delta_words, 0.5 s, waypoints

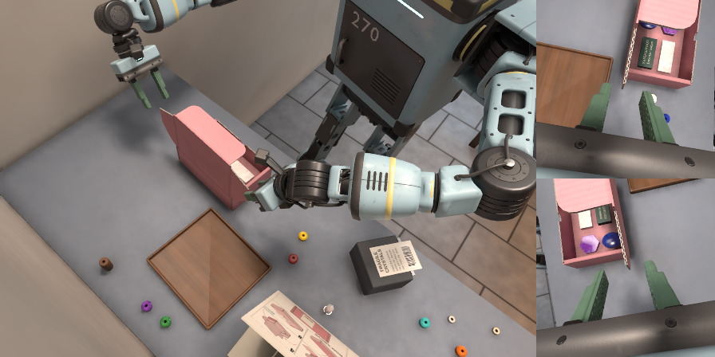R -230 768 688, 39 82 -43, -70 -5 -72, 45. L 36 772 430, -45 82 35, 69 8 71, 35. Base. Camera 976, 7 86 51, 100 -8 0

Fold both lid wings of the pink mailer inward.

R left 4 down 8 away 2 tipaway 0 L left 2 down 3 near 2 tipaway 2 tipright 1
